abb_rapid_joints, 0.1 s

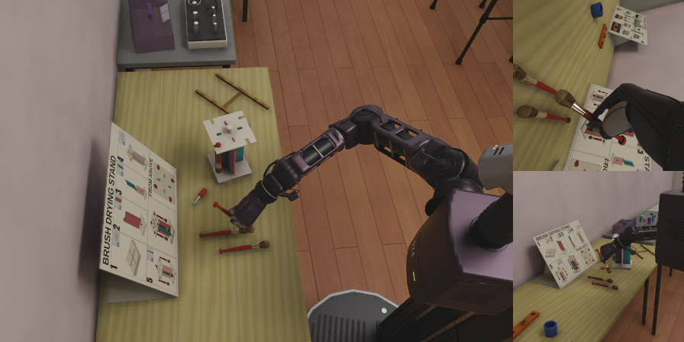R joints 42 52 -61 107 47 -37 -38, 530 -142 135, 62 -14 -77, 19 98 -3, 3, tips 13 28 104, 14 48 106, 5 38 52, -8 35 47, -18 35 43. Torso joints 750. Base. Camera 440 399 1240, 4 -53 -84, -99 -16 5
MoveAbsJ [41.5,51.9,-61.3,106.8,46.6,-37.2,-37.8], vmax, fine, tool0;
g_MoveTo 2.7;
Set_thumb [13.1,27.7,104.1];
Set_index [13.9,47.9,105.8];
Set_middle [5.2,38.0,52.5];
Set_ring [-8.5,35.2,47.3];
Set_little [-18.2,34.7,42.8];
Set_torso [749.8];
Set_base [0.0,0.0,0.0];

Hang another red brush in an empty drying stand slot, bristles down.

MoveAbsJ [33.2,58.4,-56.2,109.4,34.8,-28.4,-34.6], vmax, fine, tool0;
g_MoveTo 0.0;
Set_thumb [14.8,39.5,100.1];
Set_index [15.6,35.8,101.4];
Set_middle [5.2,38.0,52.3];
Set_ring [-8.8,34.6,48.0];
Set_little [-17.9,34.7,42.7];
Set_base [0.1,-0.2,0.0];
